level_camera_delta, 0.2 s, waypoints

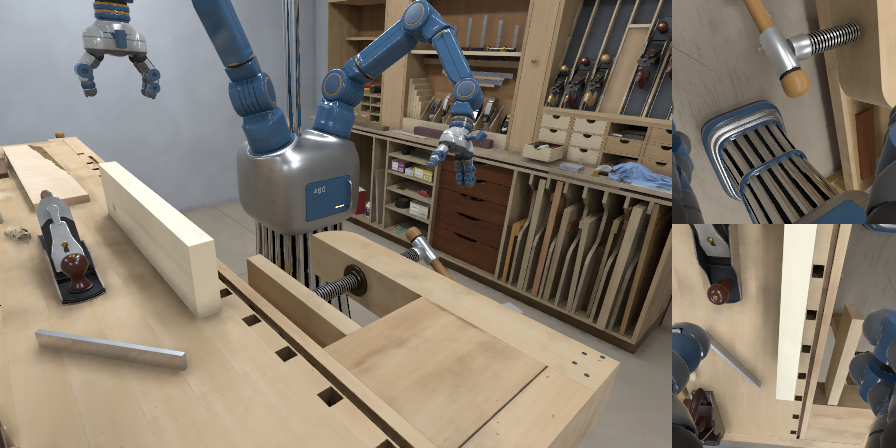R -424 77 859, -5 100 -4, 77 7 63, 84, tips 0 -54 116, 15 52 118, -15 52 118. L 306 300 1067, -25 85 -46, -79 -45 -41, 115, tips 0 72 116, 15 -71 117, -15 -71 117. Camera 1360, 1 39 92, 100 -1 0

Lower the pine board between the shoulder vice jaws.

R500519500500500500500t500500500i500500500m500500500 L500519500500500500500
